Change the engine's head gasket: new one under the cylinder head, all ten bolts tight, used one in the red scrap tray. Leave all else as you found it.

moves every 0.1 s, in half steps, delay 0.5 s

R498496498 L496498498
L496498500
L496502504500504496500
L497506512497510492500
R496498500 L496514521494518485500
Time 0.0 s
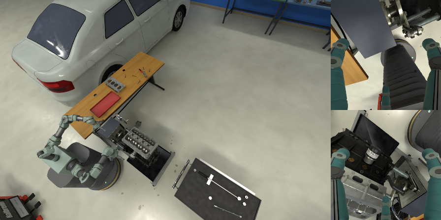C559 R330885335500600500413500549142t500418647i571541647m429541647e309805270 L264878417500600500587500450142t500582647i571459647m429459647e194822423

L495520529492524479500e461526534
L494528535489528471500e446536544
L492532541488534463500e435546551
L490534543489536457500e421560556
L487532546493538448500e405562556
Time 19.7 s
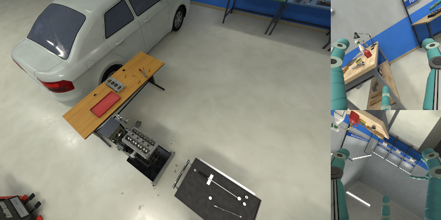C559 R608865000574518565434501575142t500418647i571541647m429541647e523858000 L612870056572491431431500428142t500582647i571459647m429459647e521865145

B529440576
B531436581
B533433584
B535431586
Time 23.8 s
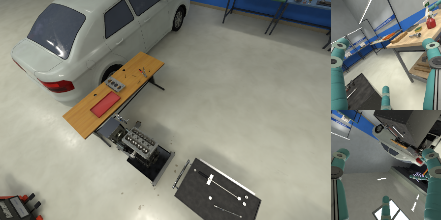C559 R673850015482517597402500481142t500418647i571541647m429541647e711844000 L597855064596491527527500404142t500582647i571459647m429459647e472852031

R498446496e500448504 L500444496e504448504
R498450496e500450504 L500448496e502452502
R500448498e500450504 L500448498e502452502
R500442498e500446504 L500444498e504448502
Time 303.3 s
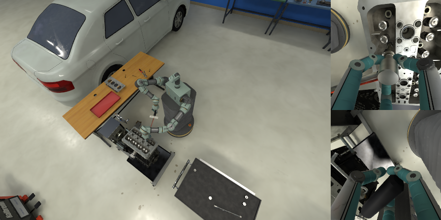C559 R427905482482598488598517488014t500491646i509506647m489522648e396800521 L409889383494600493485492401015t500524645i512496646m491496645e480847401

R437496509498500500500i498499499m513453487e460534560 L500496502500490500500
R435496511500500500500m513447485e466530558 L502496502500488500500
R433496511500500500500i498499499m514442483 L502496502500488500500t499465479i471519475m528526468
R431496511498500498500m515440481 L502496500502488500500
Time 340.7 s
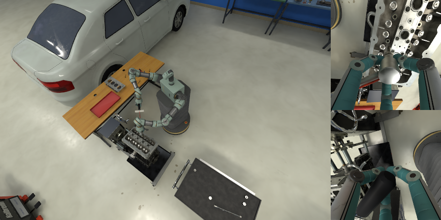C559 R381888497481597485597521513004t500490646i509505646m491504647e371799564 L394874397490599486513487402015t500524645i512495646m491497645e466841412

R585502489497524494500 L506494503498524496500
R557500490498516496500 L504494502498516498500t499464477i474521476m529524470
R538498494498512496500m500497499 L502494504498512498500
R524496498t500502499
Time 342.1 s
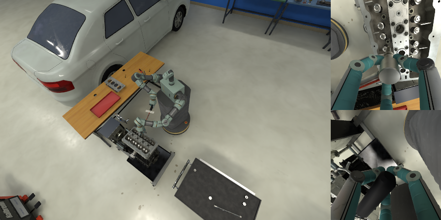C559 R421892494483598489596514475004t500490647i509505646m491505646e390787533 L395874397491599486475484405015t500524645i512495646m491497645e465843412

B508503500
B508502500
Rt500502499 B509503500
B510503500
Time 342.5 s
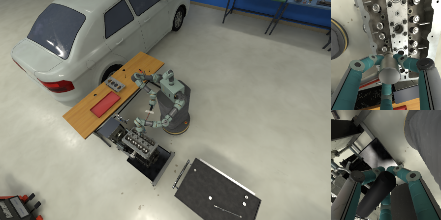C559 R420892493483598489596514475005t500490647i509505646m491505647e389788532 L394874396491599486475484405015t500524645i512495646m491497645e465843411

B511503500
L502494502 B510503500
Lt499464477i473522475m529524471 B510503500
Rm501497499 B511504500
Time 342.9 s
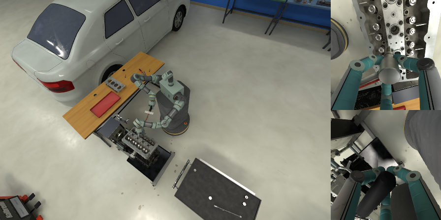C559 R418892491483598489596514475005t500490647i509505646m491505647e388788530 L392875393491599486475484405015t500524645i512495646m491497645e463843409

B512504501
B511504501
B510503500
B510503500
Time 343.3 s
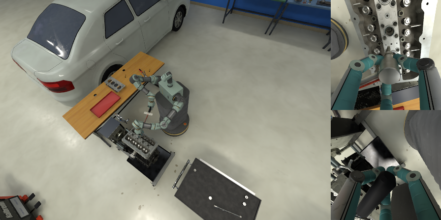C559 R416892487483598489596514475005t500490647i509505646m491505647e385788526 L390875390491599486475484404015t500524645i512495646m491497645e461843405

B510503500
B509503500
B508502500
B507502500
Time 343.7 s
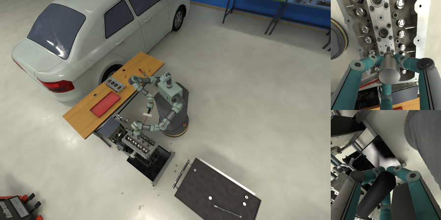C559 R413892482483598489596514476005t500490647i509505646m491505647e382788521 L387875385491599486475484404015t500524645i512495646m491497645e458843401

B506502500
B505502500
Rm501497498 B504501500
hold
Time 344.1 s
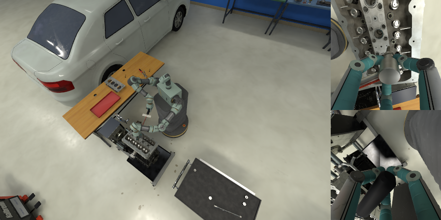C559 R411892480483598489596514476005t500490647i509505646m491505647e380787519 L385874383491599486475484404015t500524645i512495646m491497645e456842398

B501500500
B501501500
B503501500
Rm500498500
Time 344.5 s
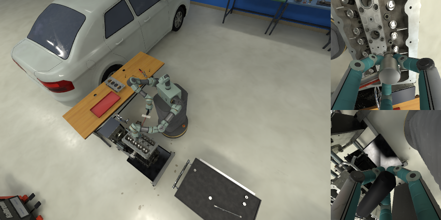C559 R410892478483598489596514476004t500490647i509505646m491505647e379787516 L384874381491599486475484404015t500524645i512495646m491497645e455842396

hold
hold
hold
hold
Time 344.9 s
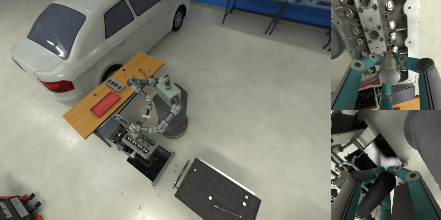C559 R410892478483598489596514476004t500490647i509505646m492505646e379787516 L384874380491599486475484404015t500524645i512495646m491497645e454842395

hold
Rm500497500
hold
hold
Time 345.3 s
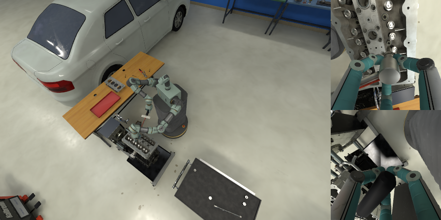C559 R409892477483598489596514476005t500490647i509505646m491505646e378788515 L383875380491599486475484404015t500524645i512495646m491497645e454843395

hold
R498500500500500496500 L498498502498500496500
R494504497499500492500 L494504499497500492500
R492514497499500492500 L492512497497500492500
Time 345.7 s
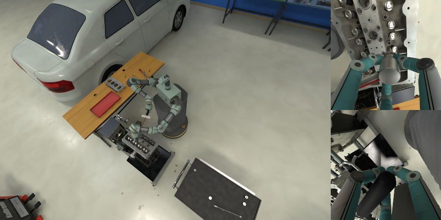C559 R409892477483598489596514476005t500490647i509505646m491506647e378787515 L383874380491599486475484404015t500524645i512495646m491497645e454842395

R492518499497500494500 L494518499
R498522500m501496499 L498520500
R502516500 L502516500
R504510500 L502508502
hold
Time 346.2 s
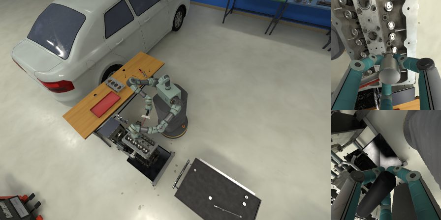C559 R409893477484598489596512476005t500490647i509505646m491506647e376789516 L383875379493599485475484404015t500524645i512495646m491497645e452842396

hold
R500494504m501497498
hold
L504494504
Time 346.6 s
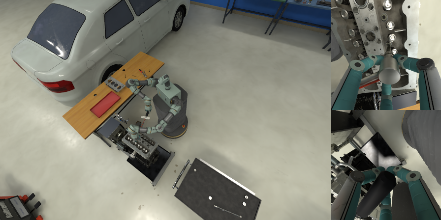C559 R408897476487598488597510476005t500490647i509505646m491505647e373794515 L381880379495599485475484405015t500524645i512495646m491497645e451845397

R502498502 L504498502500500500500
R502500500500500500500 L504502500
R502504500 L502506500
R500504502m500497500 L502506502
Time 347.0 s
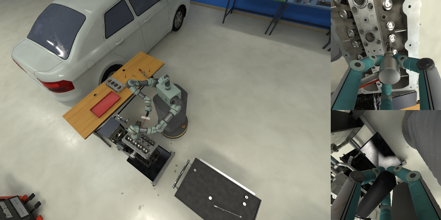C559 R408898476487598488597510476004t500490647i509505646m491505646e373794515 L381880378495599485475484405015t500524645i512495646m491497645e451845397

R500506502 L502504502
R502504502 L502504504
R502504502t500503498 L502504502
R502504502 L502504502
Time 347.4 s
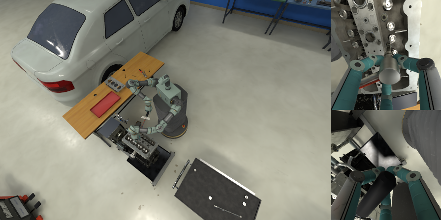C559 R408898475487598488597510476004t500490647i509505646m492505646e373794515 L381881378495599486475485404015t500524645i512495646m491497645e451845397

R500506502 L502506502500500500500
R500508500t500502499 L502506502t499464477i473523474m528523472
hold
R500500502
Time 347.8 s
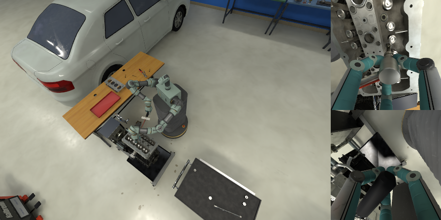C559 R408900475487599488597510476005t500490647i509505646m491505647e373796514 L381883378495599485475485404015t500524645i512495646m491497645e451847398

L502496504
hold
Rt500502500
R498496502500500502500
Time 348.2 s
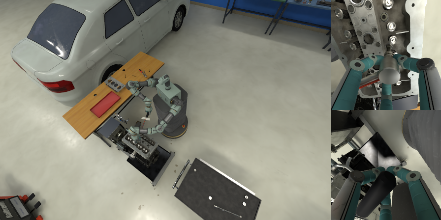C559 R407902475487599488597510476004t500490646i509505646m491505647e372797513 L381885378495599486475485404015t500524645i512495646m491497645e450848398

R481496508502496504500 L500496504498494500500
R461494512503490506500 L498496504500490502500
R447494516503486506500 L496496504500486502500
R443494516501486508500t500500499 L498496502500486504500
R443494514501488508500t500499500m502491498 L498496502498486504500
R443494512501490508500t500498500m504487497 L500496502499486506500
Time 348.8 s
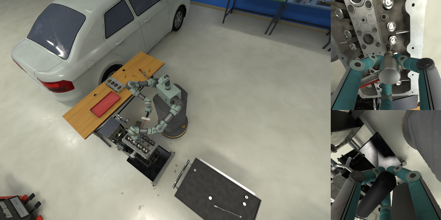C559 R407902475487598488597510476004t500490647i509505646m491505647e372798513 L381885378495599486475485404015t500524645i512495646m491497645e450848398

R445496512501494506500t500499501i499500500m505481496 L500496502498488504500
R447496512500496504500m506475495 L500496502500490502500
R449496511500496502500m508470494 L500496502500490502500t499464477i471521474m527525472
R447496510500496500500m509465493 L500496502500490502500
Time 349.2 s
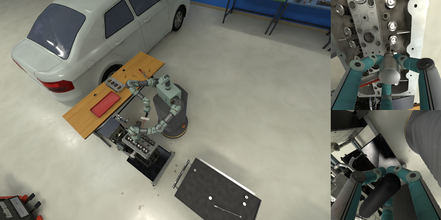C559 R401901476485598489598513484009t500492646i509505646m490515648e369798518 L381885378495599486481485403015t500524645i512496646m491497645e450848398

R445496510500498500500m511461492 L500496502498488502500
R441496510500498500500i498500500m513458490 L500496502498488500500
R437496511500498500500i498499500m514454488 L500496502498488500500
R435496511498500498500m515449486 L502496502500490500500
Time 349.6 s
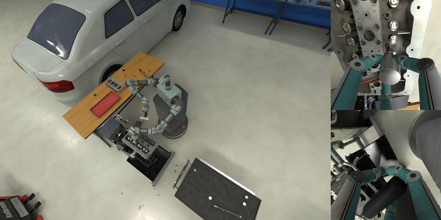C559 R395901477481598489598518491018t500490647i510505647m488528648e367798522 L380885378493599486488485402015t500524645i513496646m492496645e450848398

R433498511498500498500m516444484e469526553 L502496502500490500500
R431496511498500498500i497499499m517441481e468532556 L500496502500490500500
R431496509498498500500m518439479e467536554 L500496502498488500500t499464477i470519474m526526471
R433496509498500498500m518437477e469534553 L500496500498488500500
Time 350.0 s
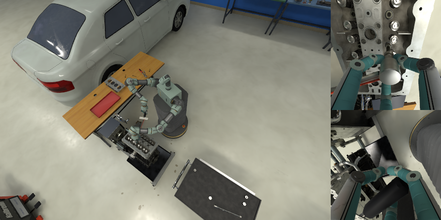C559 R391900478481597488598519499022t500490647i510506647m488533648e364799527 L380885378492599486494486401015t500524645i513497646m492496645e450848399

R433496509500500498500i497500498e473530549 L502496500498488500500
R433496509500500498500i496500498m517438477 L502496502500488500500
R430496507500498500500i496501498 L500496502500490500500
R430494507498498500500i495502499m516439477 L500496502500490500500
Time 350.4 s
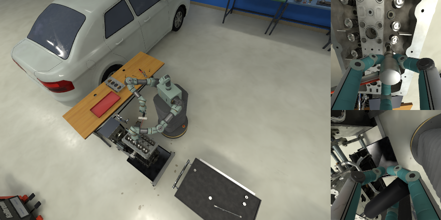C559 R386900478481597488598520503021t500490647i510505647m489534648e362801531 L380885378492599487498487401015t500524645i513497646m492496645e449848399

R430494507498498498500m516439477 L500496502498488500500
R426494506498496498500m516440477 L500496502498486502500
R420492504500494500500i494503499 L500496502500486502500
R414492503500494500500i494503498m516440476 L500496500500484502500i470518474m526527471
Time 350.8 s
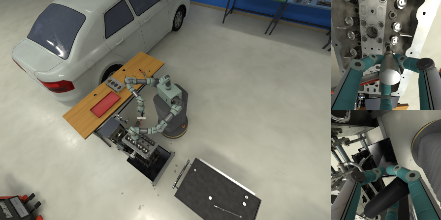C559 R381899478481597488598520508020t500490647i510504647m492532647e359805536 L380885378493599486504487401015t500524645i512497646m492496645e449847399

R409490499500492500500i493504498 L500496500500484502500
R403490496500490500500 L500496502500482502500
R399488492498488500500 L500496500500480502500
R394486489498488502500 L500496500500478502500
